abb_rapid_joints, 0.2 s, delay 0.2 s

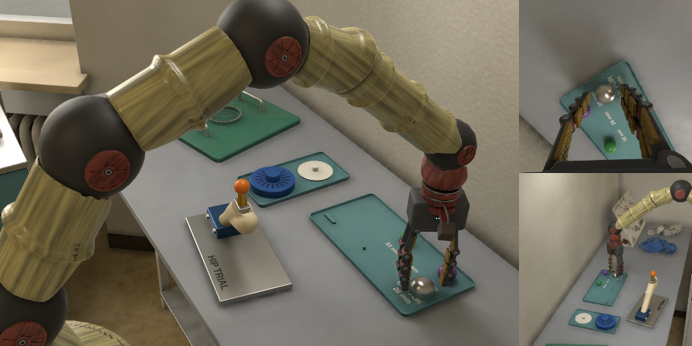R joints -2 34 24 73 0 49 -60, 713 24 943, 0 0 -100, -88 47 0, 59. Torso joints 264. Base. Camera 53 -625 1759, 37 74 -56, 89 -45 0
MoveAbsJ [-2.0,34.0,24.0,72.8,-0.2,49.1,-59.7], vmax, fine, tool0;
g_MoveTo 59.2;
Set_torso [263.6];
Set_base [0.0,0.0,0.0];

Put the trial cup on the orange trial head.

MoveAbsJ [-2.0,34.9,24.8,72.7,-0.2,47.3,-59.7], vmax, fine, tool0;
g_MoveTo 22.0;
